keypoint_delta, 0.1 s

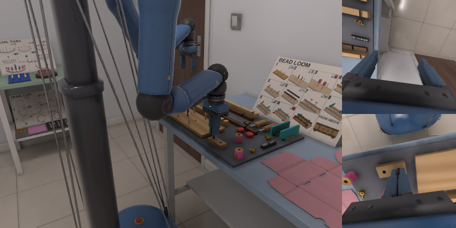R 157 455 899, 0 100 0, -50 0 87, 7. L 87 330 1428, 0 100 0, -51 0 86, 94. Base. Camera 515, -1 39 92, 100 2 0

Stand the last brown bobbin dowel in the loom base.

R500490500497501506504501494 L500500500 B500500500
